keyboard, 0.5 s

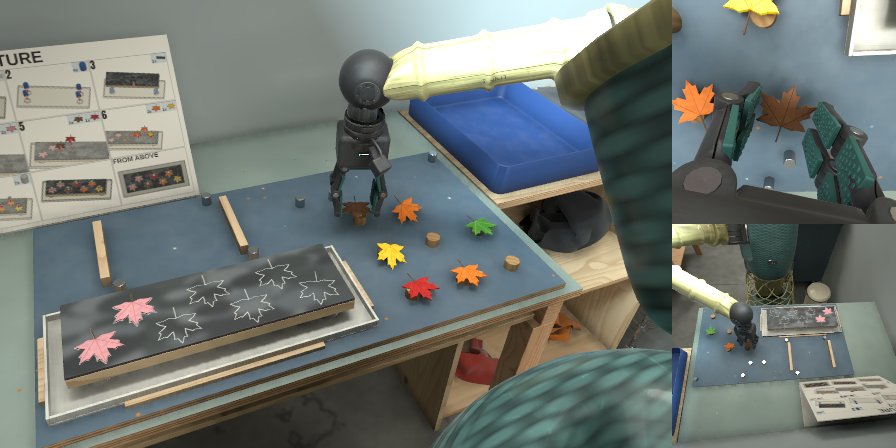R 61 575 796, -1 100 7, -100 0 -7, 53. Camera 649, 3 62 78, 100 -4 0

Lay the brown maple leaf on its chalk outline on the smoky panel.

> a72 r18 s82 k1 q5 x6
